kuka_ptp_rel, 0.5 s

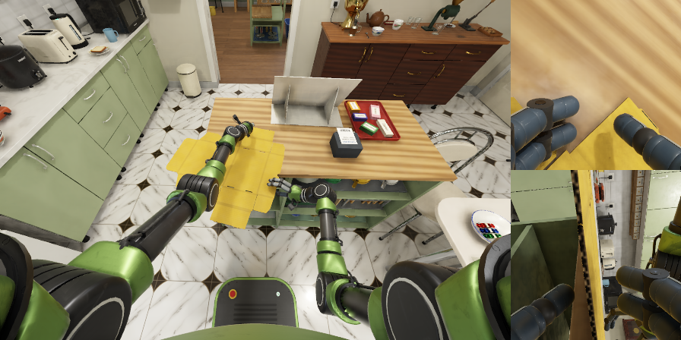R joints 9 1 88 50 -80 -83, 547 -72 3, 37 93 0, 0 0 100, 32, tips 0 -25 145, 12 24 147, -12 23 147. L joints -10 46 35 66 -22 67, 887 60 30, 72 5 -70, 40 -85 35, 27, tips 0 22 146, 12 -21 147, -12 -22 147. Torso joints 590. Base. Head 0 54. Camera 108 -1 745, 58 0 -81, 0 -100 0

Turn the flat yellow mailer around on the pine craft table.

R: GRIP(14.6)
R: SET_thumb({thumb_x 0.0, thumb_y 8.7, thumb_z -0.1})
R: SET_index({index_x 0.0, index_y -7.8, index_z 0.0})
R: SET_middle({middle_x 0.0, middle_y -7.8, middle_z 0.0})
L: GRIP(27.1)
